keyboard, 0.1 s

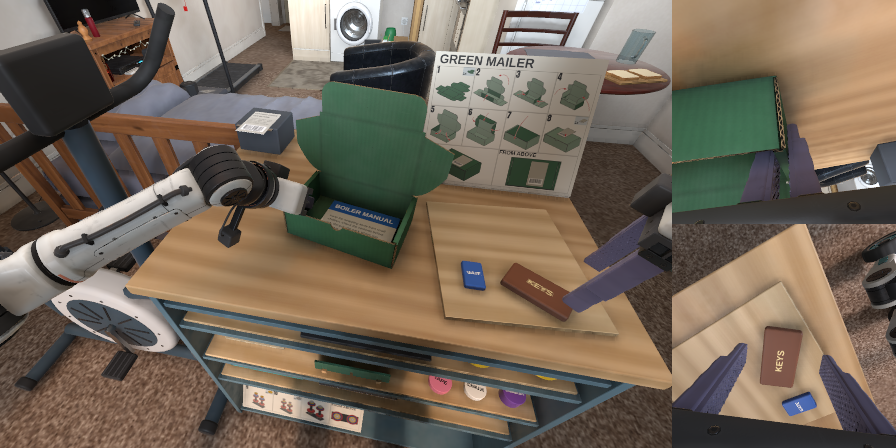R 351 347 249, -12 98 12, -72 0 -70, 86. L -65 401 486, 30 69 65, -91 0 42, 9. Base. Head 5 44. Camera 431, 0 69 72, 100 0 0

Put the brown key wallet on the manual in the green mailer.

R> d1 f8 w1 L> x1
